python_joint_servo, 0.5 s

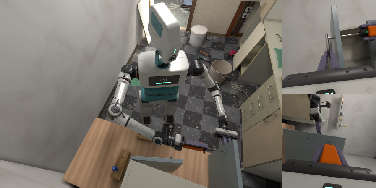R joints 89 18 -106 81 -127 -20 -54, 562 182 325, 25 97 0, -1 0 100, 42. L joints -3 40 -1 102 -3 12 -135, 597 336 258, 93 -28 25, -29 -96 0, 11. Torso joints 393. Base. Camera 761 -130 1187, -56 -3 -83, 4 100 -6
right.servo_j([1.554, 0.311, -1.843, 1.420, -2.211, -0.346, -0.940])
right.gripper.move(0.042)
left.servo_j([-0.044, 0.697, -0.019, 1.774, -0.052, 0.216, -2.359])
left.gripper.move(0.011)
torso.move(0.393)
base.move(0.000, 0.000, 0.000)

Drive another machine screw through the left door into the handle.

right.servo_j([1.558, 0.278, -1.840, 1.399, -2.208, -0.341, -0.934])
right.gripper.move(0.032)
left.servo_j([-0.040, 0.684, -0.038, 1.789, -0.068, 0.239, -2.363])
left.gripper.move(0.000)
